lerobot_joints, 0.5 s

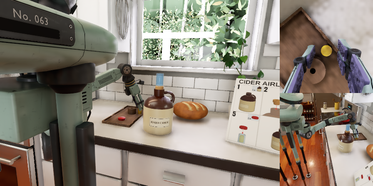R joints -48 92 66 92 89 89 -3, 825 -34 59, 31 -28 -91, -67 -74 0, 44. Torso joints 604. Base. Camera -143 -344 338, 93 30 -19, 31 -95 3
{"j1.pos": -47.7, "j2.pos": 91.6, "j3.pos": 66.2, "j4.pos": 92.2, "j5.pos": 88.8, "j6.pos": 88.9, "j7.pos": -3.2, "grip.pos": 37, "t1.pos": 603.8, "forward.pos": 0.0, "left.pos": 0.0, "turn_left.pos": 0.0}

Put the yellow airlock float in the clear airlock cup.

{"j1.pos": -47.2, "j2.pos": 90.5, "j3.pos": 66.2, "j4.pos": 92.4, "j5.pos": 90.2, "j6.pos": 88.9, "j7.pos": -3.8, "grip.pos": 14, "t1.pos": 604.5, "forward.pos": -0.2, "left.pos": -0.1, "turn_left.pos": 0.0}
